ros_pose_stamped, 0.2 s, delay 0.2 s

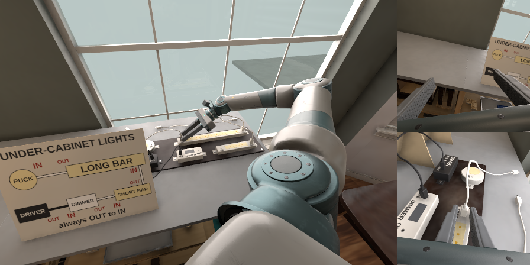R 528 -450 54, 42 71 -56, 86 -51 0, 26. L 461 470 274, 76 -55 -35, -45 -83 32, 128. Base. Head -50 41. Camera 106 -65 569, 48 -58 -65, -77 -64 0
right_pose: {position: {x: 0.5278, y: -0.4496, z: 0.0536}, orientation: {x: -0.769, y: -0.437, z: -0.406, w: 0.231}}
right_gripper: {position: 0.0258}
left_pose: {position: {x: 0.4608, y: 0.4704, z: 0.2742}, orientation: {x: 0.815, y: -0.113, z: 0.503, w: 0.266}}
left_gripper: {position: 0.1280}
base: {forward: 0.0000, left: 0.0000, turn_left: 0.000}
head: {pan: -0.877, tilt: 0.711}

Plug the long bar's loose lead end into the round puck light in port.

right_pose: {position: {x: 0.5227, y: -0.4742, z: 0.0890}, orientation: {x: -0.763, y: -0.451, z: -0.405, w: 0.224}}
left_pose: {position: {x: 0.4607, y: 0.4703, z: 0.2743}, orientation: {x: 0.814, y: -0.114, z: 0.503, w: 0.266}}
base: {forward: -0.0001, left: -0.0002, turn_left: 0.000}
